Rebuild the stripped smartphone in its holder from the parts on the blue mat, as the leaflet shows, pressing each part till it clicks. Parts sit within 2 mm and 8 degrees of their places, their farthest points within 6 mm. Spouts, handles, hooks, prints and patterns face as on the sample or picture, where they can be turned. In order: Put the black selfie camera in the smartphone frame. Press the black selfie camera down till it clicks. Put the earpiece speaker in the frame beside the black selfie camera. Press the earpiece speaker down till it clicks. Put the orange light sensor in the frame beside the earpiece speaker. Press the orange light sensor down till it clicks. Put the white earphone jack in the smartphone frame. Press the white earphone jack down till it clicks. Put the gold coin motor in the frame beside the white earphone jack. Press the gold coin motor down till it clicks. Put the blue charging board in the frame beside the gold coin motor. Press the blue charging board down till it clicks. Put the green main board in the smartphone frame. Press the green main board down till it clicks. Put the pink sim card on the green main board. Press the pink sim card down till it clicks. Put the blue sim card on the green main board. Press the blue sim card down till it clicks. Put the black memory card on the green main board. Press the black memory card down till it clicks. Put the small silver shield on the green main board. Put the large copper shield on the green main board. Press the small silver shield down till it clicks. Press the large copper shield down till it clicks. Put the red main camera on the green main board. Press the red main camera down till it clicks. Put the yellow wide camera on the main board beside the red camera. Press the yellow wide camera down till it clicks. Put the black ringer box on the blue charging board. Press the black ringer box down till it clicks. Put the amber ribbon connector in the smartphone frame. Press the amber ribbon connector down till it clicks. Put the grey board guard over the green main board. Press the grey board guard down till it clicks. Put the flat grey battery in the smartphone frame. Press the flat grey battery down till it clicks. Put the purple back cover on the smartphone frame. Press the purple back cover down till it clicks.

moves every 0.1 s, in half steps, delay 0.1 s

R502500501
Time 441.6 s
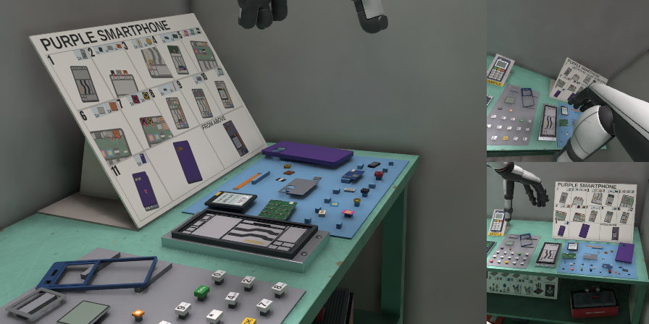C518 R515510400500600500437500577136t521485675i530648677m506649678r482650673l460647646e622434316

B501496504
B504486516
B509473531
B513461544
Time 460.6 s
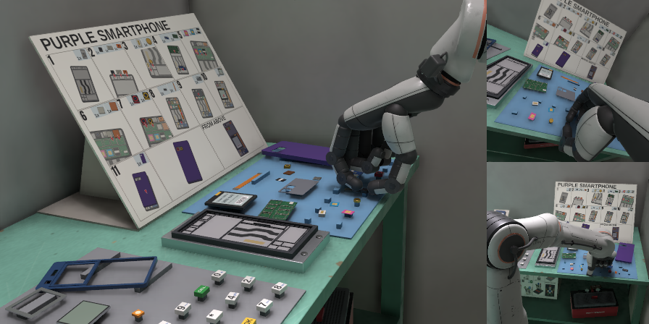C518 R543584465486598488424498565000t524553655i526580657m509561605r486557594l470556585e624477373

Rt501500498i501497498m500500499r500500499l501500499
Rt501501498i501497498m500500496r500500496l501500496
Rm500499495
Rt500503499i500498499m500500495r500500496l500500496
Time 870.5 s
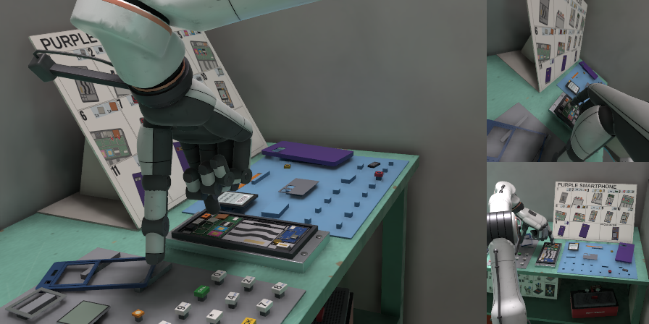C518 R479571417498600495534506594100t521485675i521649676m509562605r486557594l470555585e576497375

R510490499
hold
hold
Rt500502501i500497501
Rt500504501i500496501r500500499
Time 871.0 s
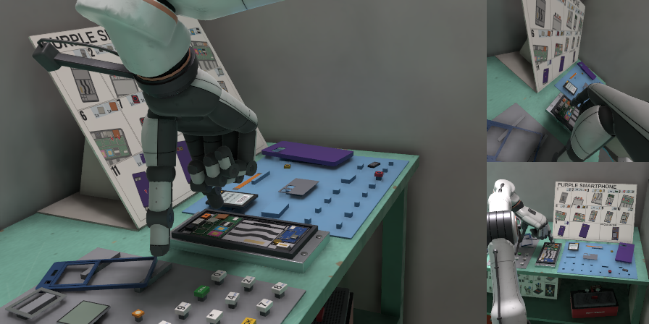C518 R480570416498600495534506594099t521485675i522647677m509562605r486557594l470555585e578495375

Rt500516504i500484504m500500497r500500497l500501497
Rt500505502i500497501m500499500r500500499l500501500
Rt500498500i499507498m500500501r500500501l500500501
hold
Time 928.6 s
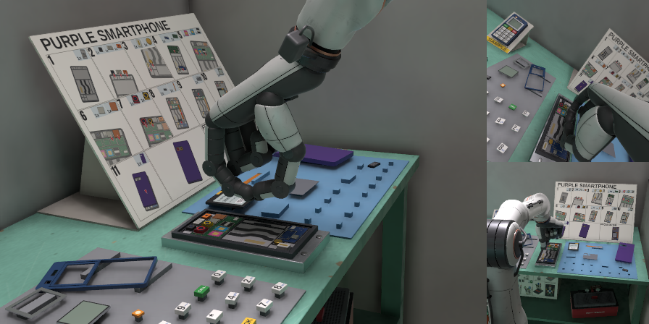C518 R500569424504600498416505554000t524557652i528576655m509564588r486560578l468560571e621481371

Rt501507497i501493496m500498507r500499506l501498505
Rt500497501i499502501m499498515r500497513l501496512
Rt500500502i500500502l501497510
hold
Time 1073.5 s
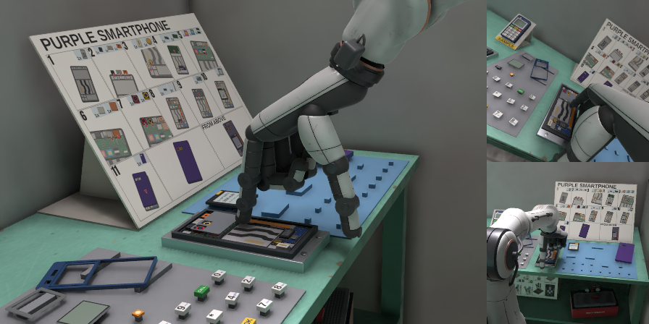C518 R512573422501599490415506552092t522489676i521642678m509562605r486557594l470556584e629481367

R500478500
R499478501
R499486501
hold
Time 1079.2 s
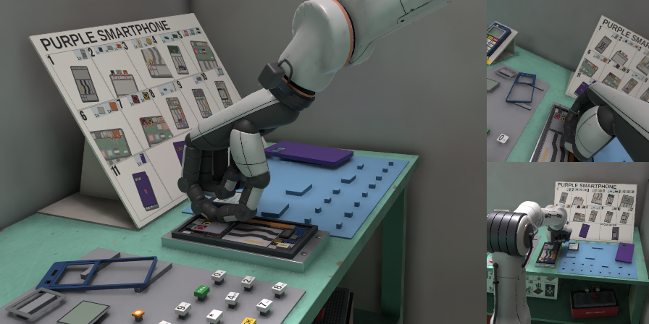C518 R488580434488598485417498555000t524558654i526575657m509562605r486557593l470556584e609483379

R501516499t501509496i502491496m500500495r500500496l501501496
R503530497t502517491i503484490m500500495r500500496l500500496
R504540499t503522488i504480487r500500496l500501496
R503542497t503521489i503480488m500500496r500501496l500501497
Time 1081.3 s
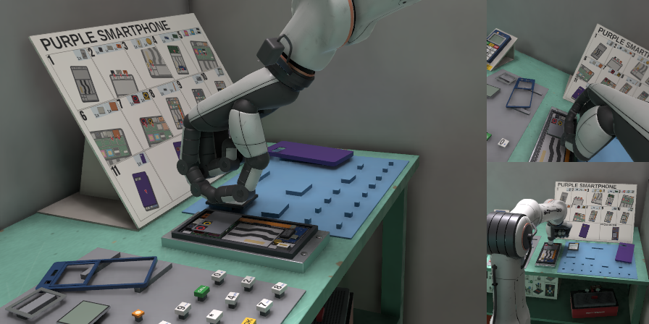C518 R488573434488598485417498555000t524560653i527574656m509565588r485561579l468560572e611483378

Rt501503498i501497498m500501496r500501497l500501498
Rt500498500i501502500m500502498r500502498l499501498
Rt500497500i500502500m500499503r500500502l501499502
R501496499m500498508r500498505l502497505
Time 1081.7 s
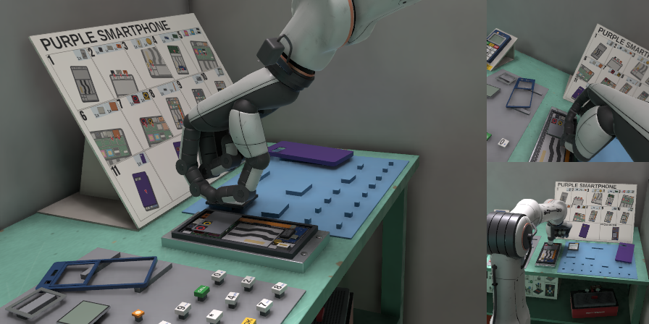C518 R488573434488598485417498555000t524558653i527575656m509566584r486562576l467561569e611483378

R503488497m500497509r500498507l502497507
R509482492503500500500t501508496i501492496m500498508r500498506l501498506
R525480474504500499500t503517492i503485491m500499504r500499503l501499503
R541482456506500497500t503520489i504482488m500500499r500500499l501500499
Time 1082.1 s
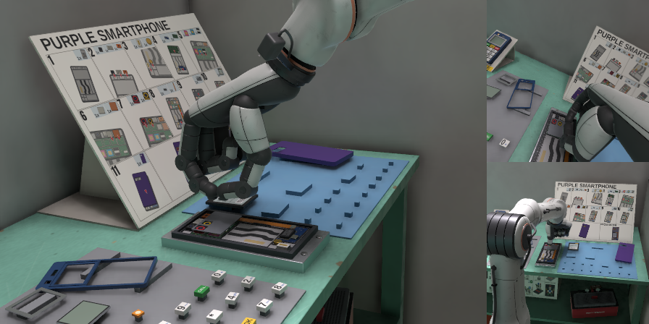C518 R488571433488598486417498555000t524557653i527575656m509563593r486560583l469558575e612482377

R549486447509500497500t503514493i504487492m500500496r499501496l501501497
R549494447509500497500t502508495i503491495
R542500454507500496500t501503498i502496498m500501496r499501496l500501497
R533504465504500496500t500499500i501501500m500501496r500501497l500501497
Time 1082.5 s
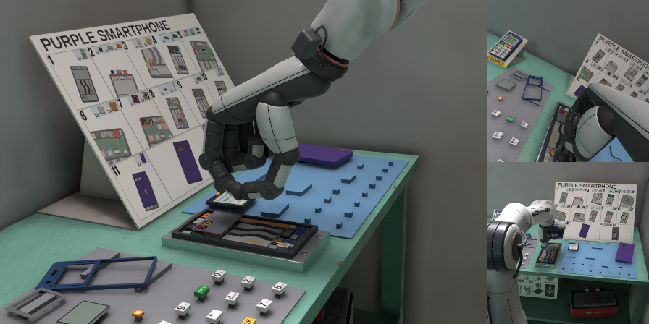C518 R499569422489599493417495555000t524559652i528574655m510562591r486560581l469558573e627481369

R523506478t500496501i499504501r500501497l499501498
R513504488t500496501m500500501r500500501l500500501
Rm500500505r500499504l501499504
R501500499t501507497i501492496m500499507r500498506l502498505
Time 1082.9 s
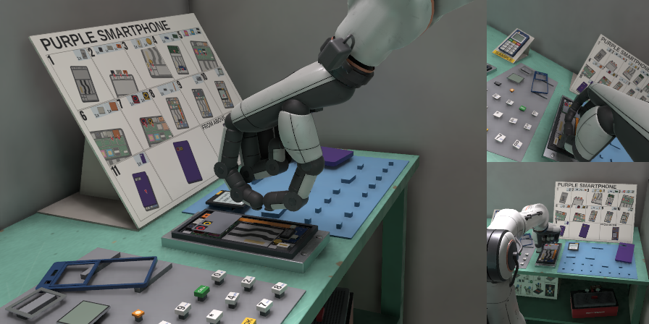C518 R503570418491599494417495556000t524556653i528578656m510563588r486561578l468559571e631481367

Rt500497501i499502501m499499516r501497514l501496512
Rt500500502i499500502l501497510
Rr500499508
hold
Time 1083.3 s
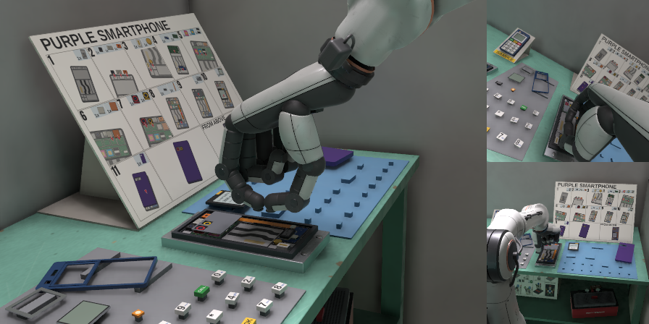C518 R503570418491599494417496555000t524555654i527578657m509562605r487557593l469555584e630481367

Rt500503500
Rt501506496i501494495m500500498r499500498l501501498
Rt501510495i501492494m500500497r499500497
Rt501495509i498505509
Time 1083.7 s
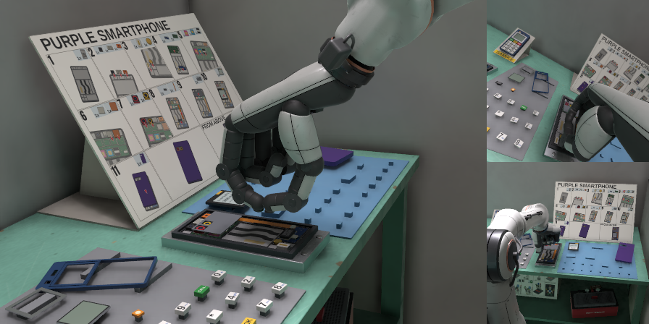C518 R503570418491599494417496555000t525559653i527575655m509562604r486557592l470556583e630481367

Rt497460525i494544525m500500501r500500501l500500501
Rt497434523i494570520r500500503
Rt496436510i497558508m500500503l500499502
Rt499465499i500529496
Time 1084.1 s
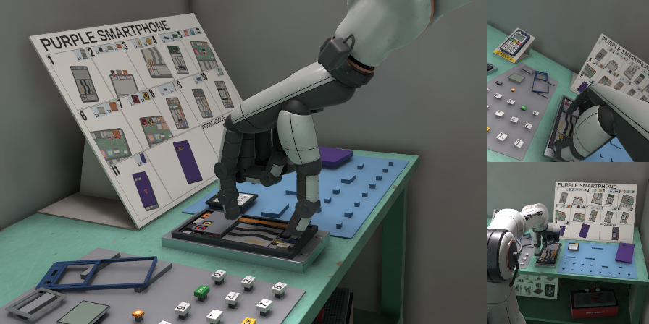C518 R503570418491599494417496555066t522510679i521631680m509562604r486557593l469556584e630481367

Rt500486497i501510497
Rt500494498l501500500
Rt500496499
hold
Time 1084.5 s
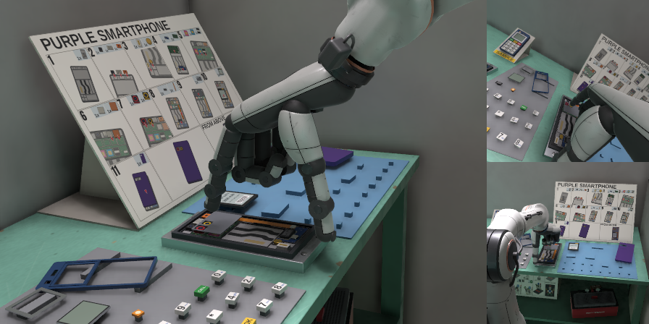C518 R503570418491599494417496555099t521485675i522649676m509562606r486557594l470555585e630481367

Ri500499500
R499506499
R496520496
R494526494i500500501
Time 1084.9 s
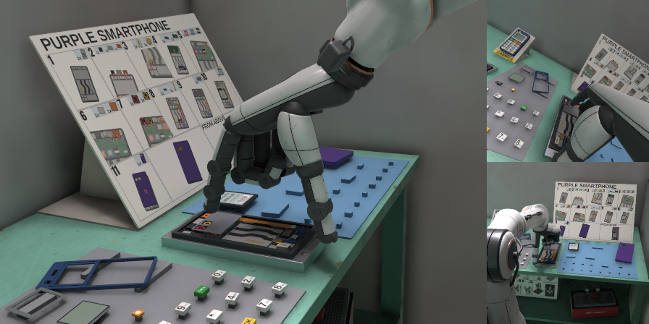C518 R503571417491599494417496555100t521484675i522649676m509562606r486557594l470555585e630481367

R497520497i500499501
R501512499i500500501
R501510499500500500500
R500508500
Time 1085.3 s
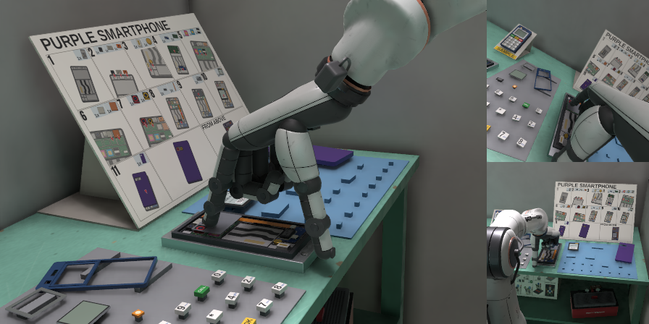C518 R502576417491599494417496555100t521484675i522648676m509562606r486557594l470555585e628481368

R499504501
R500506500500500497500
R500510500499500496500
R503516500497500494500
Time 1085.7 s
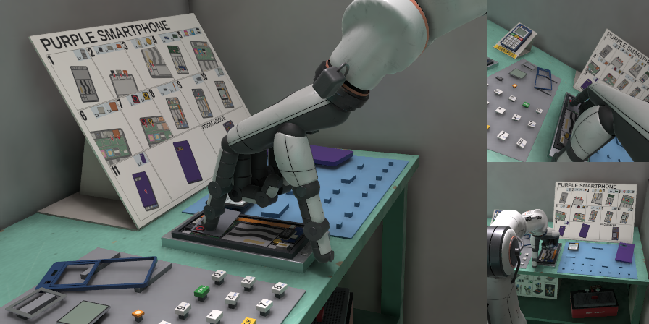C518 R502576417492599494417496555100t521484675i522648676m509562606r486557594l470555585e627481369

R503524500496500493500
R504526499
R504526499495500491500i500501500
hold
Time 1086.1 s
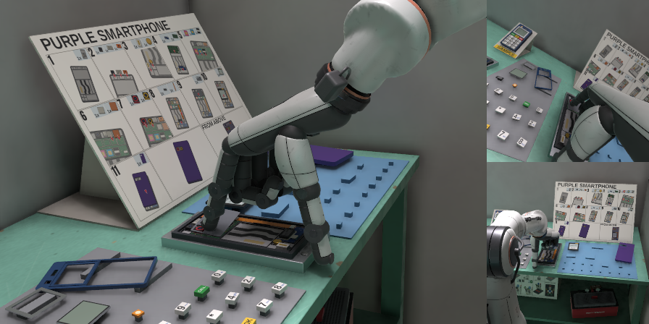C518 R502577417490599495417495555100t521484675i521649676m509562606r486557594l470555585e628481368

hold
hold
hold
Ri500499501
hold
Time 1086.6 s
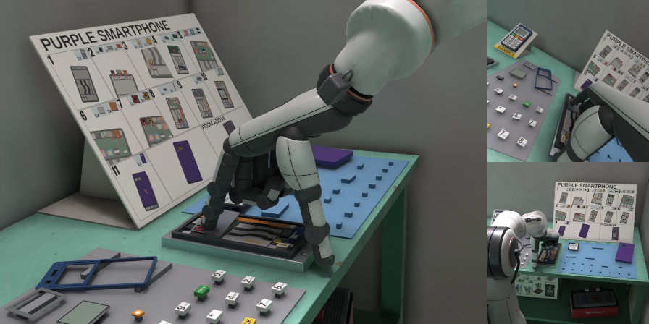C518 R502577417490599495417494555101t521484675i521650676m509562606r486557594l470555585e628481368

R500520500i501498501
R500502500
R503482503
R508468517496500493500i501498501
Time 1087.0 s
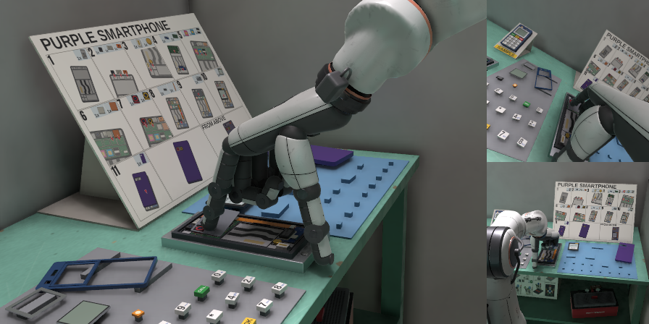C518 R502576417491599495417495555100t521484675i521649676m509562606r486557594l470555585e628481368

R516462534500500500500t500502501i500497501
R520476536500500503500t500504501i499497501
R518492527500500503500t500515504i499486504m500500497r500500497l500501498
R510500516t500503501i500499500m500500499r501500500l501500500
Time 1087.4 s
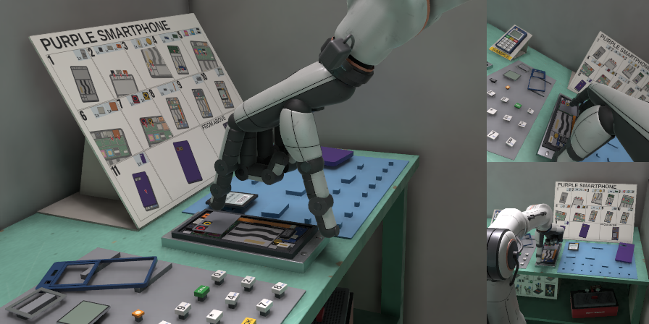C518 R505570422492599494417496555097t522485675i522646677m509562606r486557594l470555585e629481367

Rm500500501l500500501
Ri500507498m500500502r500500501l500500501
Rm500500501
hold
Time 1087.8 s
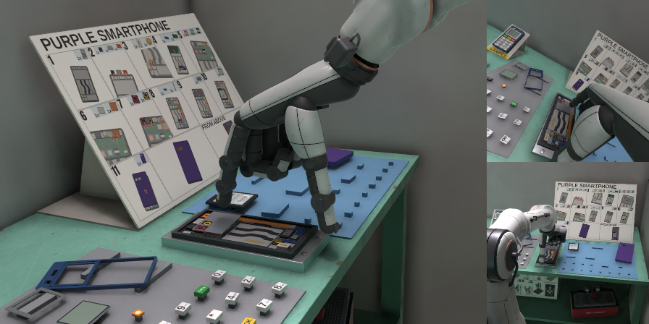C518 R506570424491599494417496555093t521489677i522645677m509562606r486557594l470555585e630481367

hold
R503500486499504499500
R506500472499506496500
R508498454497510491500
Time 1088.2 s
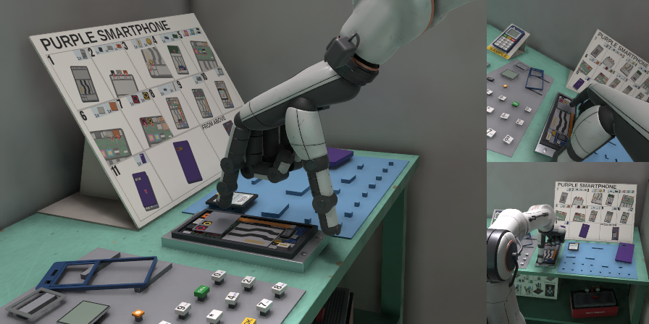C518 R506571422492599494418497557094t521488676i521645677m509562606r486557594l469556584e630481367

R507498441493514487500
R505504448493514490500
R504512469496510493500
R503516486
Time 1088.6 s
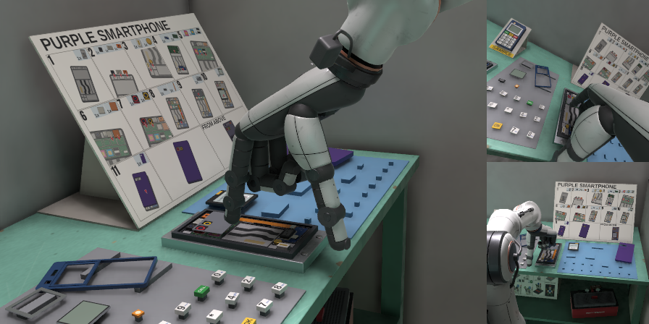C518 R508572411498600491424505565094t521488676i521645677m509562606r486557594l469556584e632481367

R500516494
R499510501
R497504503
R496500504
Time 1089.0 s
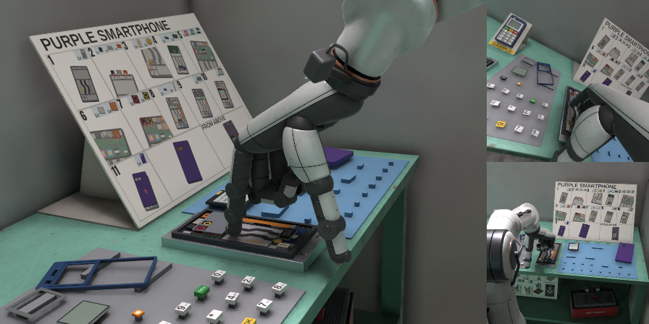C518 R507574410499600490424506565094t521488676i521645677m509562606r486557594l469556584e631481368

R496500504
R497498503
hold
hold
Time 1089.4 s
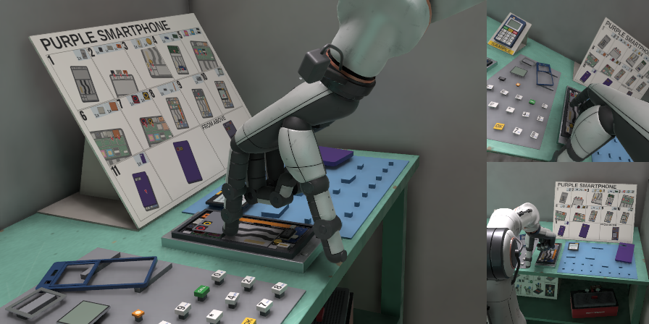C518 R506574411499599490424506565094t521488676i521645677m509562606r486557594l469556584e630481368

hold
R499500501
hold
R499498501
hold
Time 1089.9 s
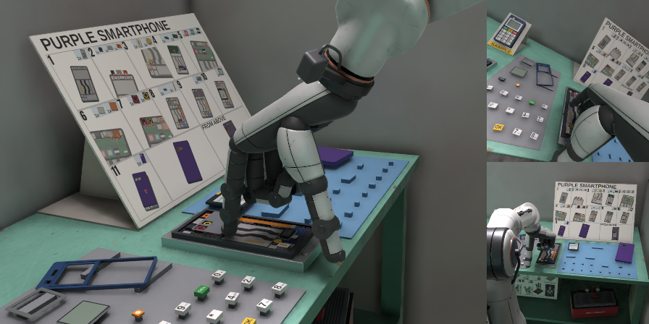C518 R506574411499599490424506565094t521488676i521645677m509562606r486557594l469556584e629481368

hold
hold
R501502501
hold
hold
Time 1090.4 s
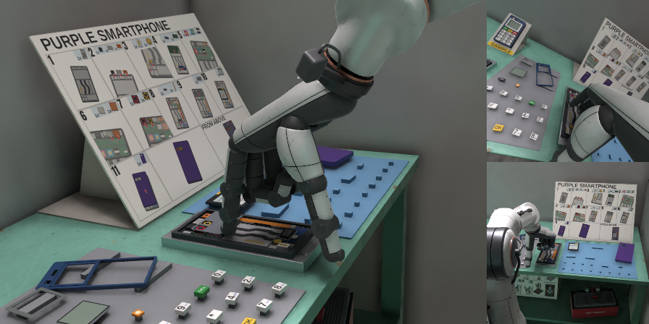C518 R506574411499600490424506565094t521488676i521645677m509562606r486557594l469556584e629481368

hold
hold
R503496497
R506492497
R506486497
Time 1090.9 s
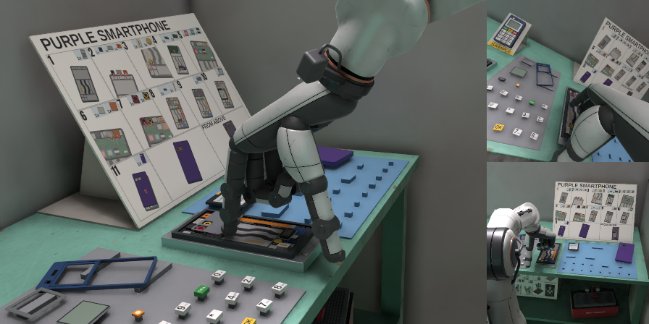C518 R506574411499599490424506565094t521488676i521645677m509562606r486557594l469556584e629481368

R504480499
R500476500
R497478503
R499488501
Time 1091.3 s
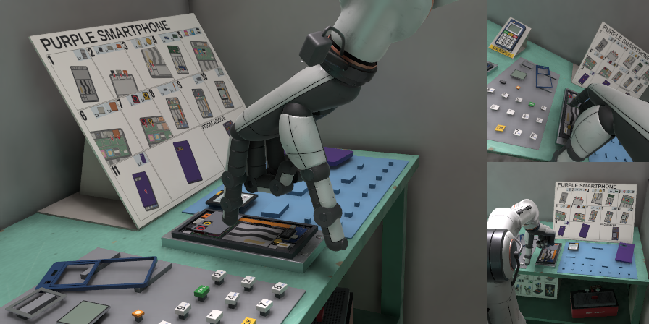C518 R506569411499600490424506565094t521488676i521645677m509562606r486557594l469556584e631481367

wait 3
R501498501
R500498503t500505500i500492501
R498500507t500511500i500486501
R496500510499500501500t500511500i500487500
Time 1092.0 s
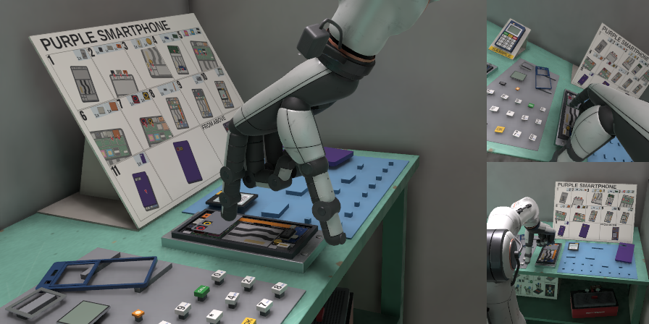C518 R506569411499600490424506565091t522490677i521643678m509562606r486557594l469556584e631481368

R493500513499498501500t500511500i500490500
R491498514t500512500i500489500
R490498513500498503500t500512500i500488500
R490498513t500511500i500489500
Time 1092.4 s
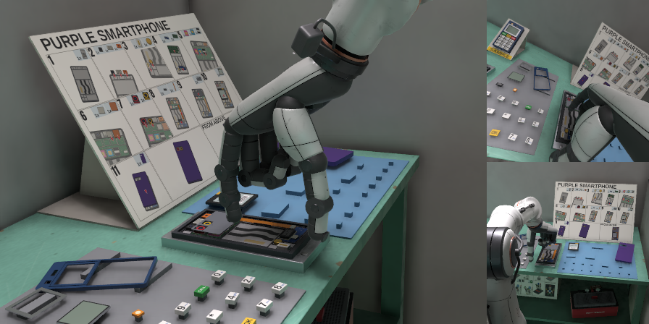C518 R504569413499599489424506564068t522505677i522626678m509562606r486557594l469556584e628481368

R491500514500498503500t500510500i500489495
R491500514498498504500t500509498i500488488
R491498514t500509493i501488481
R491498514500498503500t500509486i502489484
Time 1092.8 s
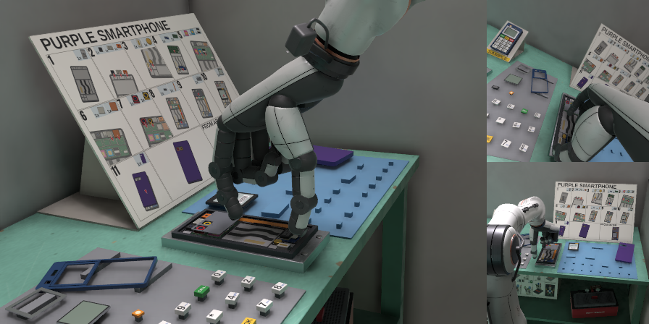C518 R502569416497599489422505563046t522518677i522609673m509562606r486557594l469556584e626481369

R491500514500498503500t501508484i502490491
R491498514500498503500t500503491i502490497
R491498514500498503500t501506491i501490499
R493500513500498503500t501511494i501488499
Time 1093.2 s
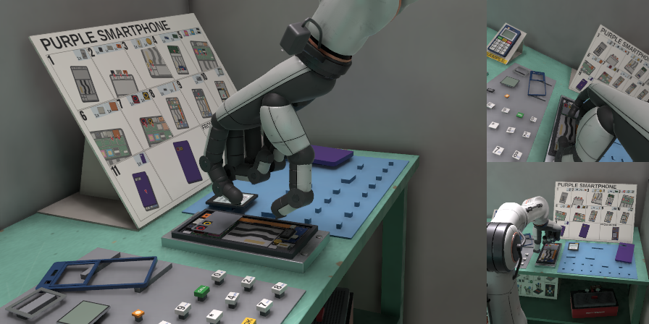C518 R499569419496599488421504562028t522529660i524594657m509562606r486557594l469556584e623481370

R493500513500498503500t502511495i501495500
R491498514498498504500t502508498i501495500
R491498514t501506500i500497500
R491498514500498503500t500509500
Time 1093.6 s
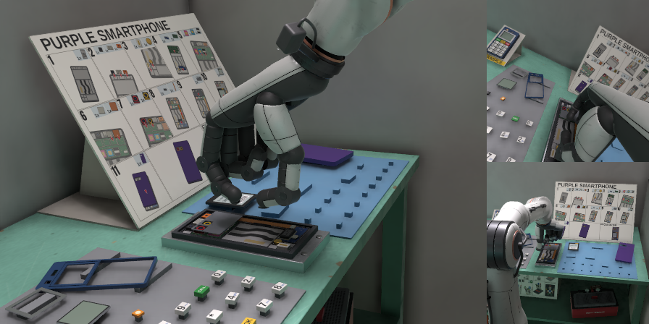C518 R497569422494599487420503560012t524541654i526586657m509562605r486557594l469556584e621481372

R491500514500498503500t500499500i500498499
R491500514500498503500t501506497i502491496m500500497r500500497l501500498
R491498511500498503500t500502500i500499500m500501500r500500501l501500500
R493498513500498503500t500505501m500500501r500500501
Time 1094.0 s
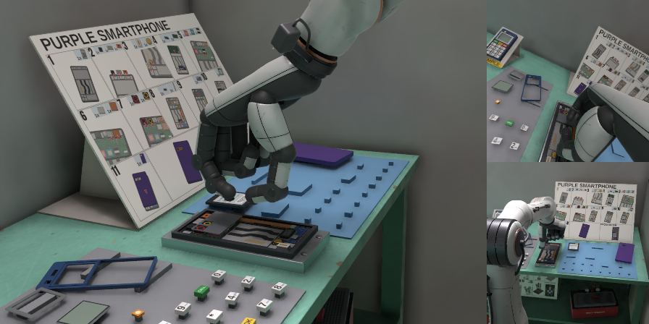C518 R495569425493599487419502559006t525544654i526582656m509562605r486557593l470556584e619481373

R491500514500498503500t500502500i500501500m500500501r500500501
R491500514500498503500t500502500i500502500m500500501
R493498513498498504500
R493500513i499502501
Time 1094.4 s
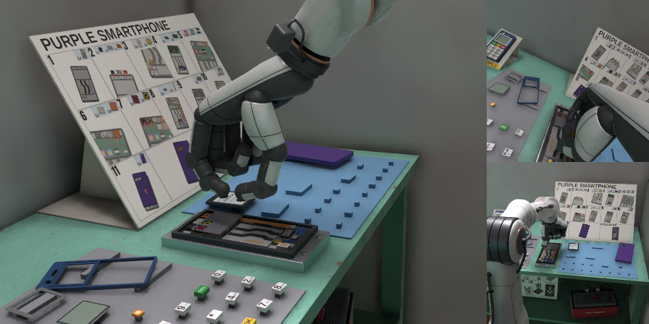C518 R492569428491599487418500557001t525550654i526582656m509562605r486557593l470556584e616481374

R491502514500498503500
R491502514500498503500
R493500513500498503500
R491500511
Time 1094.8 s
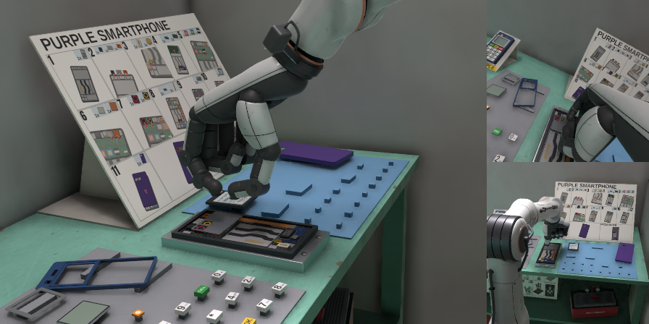C518 R490570431489598486417499556002t525550654i525583656m509562606r486557593l470556584e614482376

R491502511500500503500
R493504510
R496506510
R497506506
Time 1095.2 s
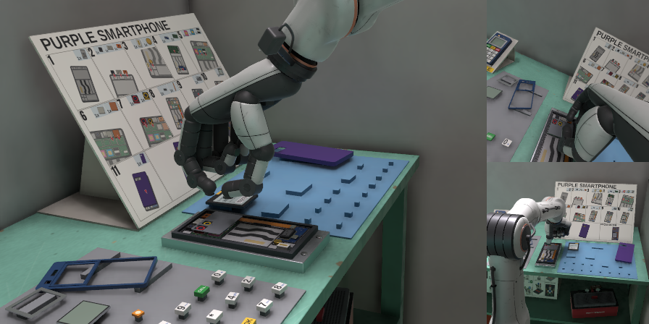C518 R488570433488598486417498556002t525550654i525583656m509562606r486557593l470556584e612482377

hold
hold
R503498500
hold
hold
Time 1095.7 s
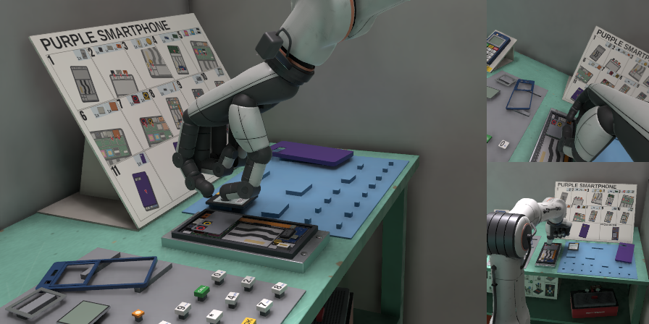C518 R488572434488598486417498556002t525550654i525583656m509562606r486557593l470556584e611483378

hold
R496508496500498500500t500505500i501495500
R490518493
R485526490
R485526490t499503500i500495500
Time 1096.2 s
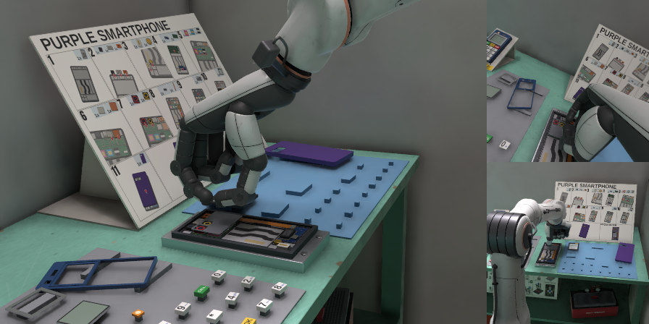C518 R485575433488598486417498555000t525554654i526579657m509562606r486557593l470556584e609483379

R487522490t499503500i500495500
R492514494
R497510497t500504500
R501510499t501504498i501495497m500500499r500500499l500500499
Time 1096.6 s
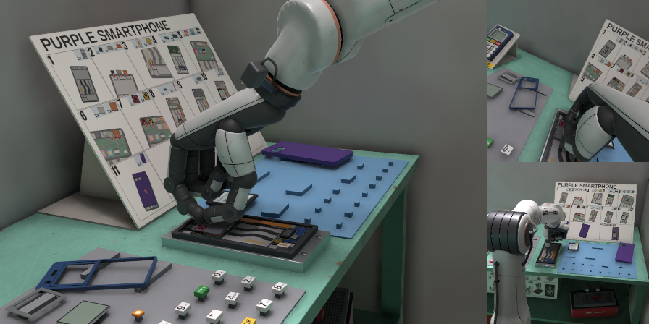C518 R483579431489598486417498555000t524557655i526576657m509562606r486557593l470556584e607484380

R501510499t502511494i502488493m500500496r500500496l500500497
R501514499t502512493i503486492m500499495l501500496
R501526499t503519489i504480488m500500495r500500496l501501496
R503536500t503520489m500500495r500500496l501501496
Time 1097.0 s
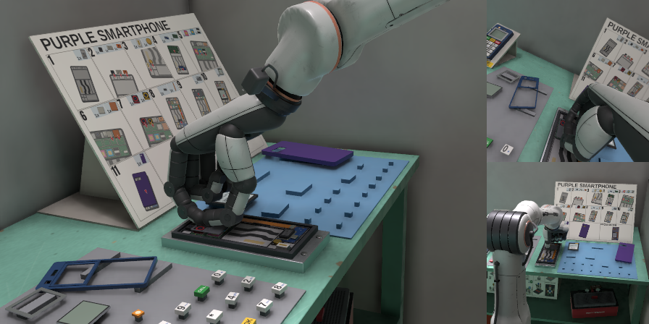C518 R483580431488598486417497555000t525558653i528573655m509562601r486557590l470556581e606484380

R501536499m500500496r500500496
Rm500500496r500501496l500501497
Rm500500496r500501496l500501497
Rm500500496r500501496l500501497
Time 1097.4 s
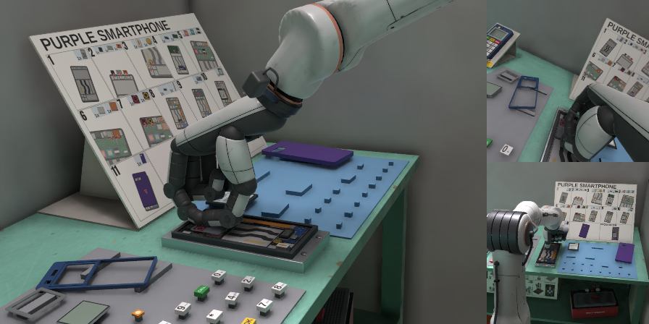C518 R483581431487598487417497555000t525559652i528573654m509562595r486558584l470558576e606484380

R504532499m500500496r499501496l500501497
R504518499m500501496l500501497
R503502497r499502498l500501498
R501492499m500502498
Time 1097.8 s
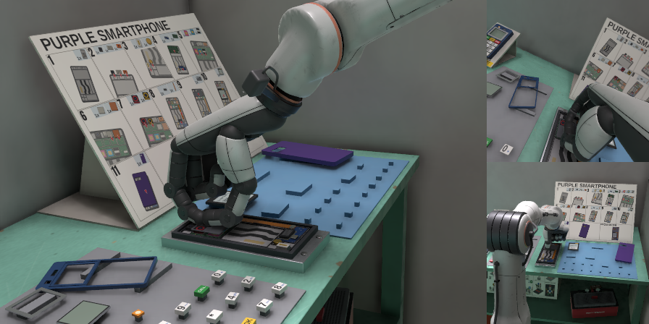C518 R483580431488598486417498555000t524559652i527573655m509563591r486558581l469559573e606484380

R503484500r500502499
R511490503m500501499r500502499
R518502507
R522514509
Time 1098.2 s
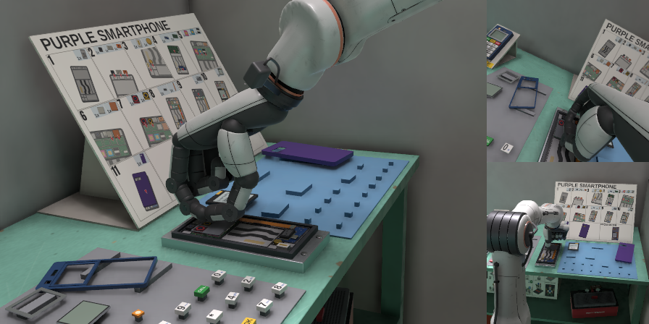C518 R485580432489598486417498555000t524559653i527573656m509564589r486561580l469559572e608483379

R521514510
R514510506
R507508502500500500500
hold
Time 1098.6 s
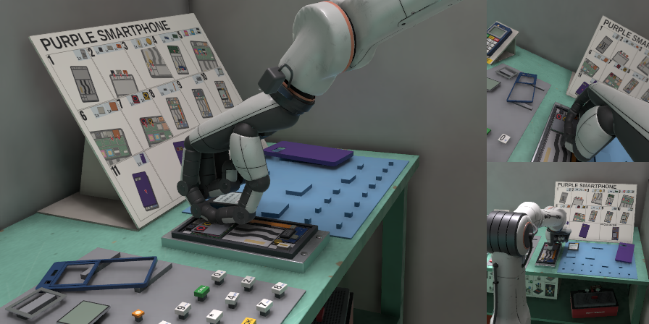C518 R487580433488598486417497555000t524559653i527573655m509564589r486561580l469559572e609483379

hold
R504506502
R506502503
R506500503
R506500503
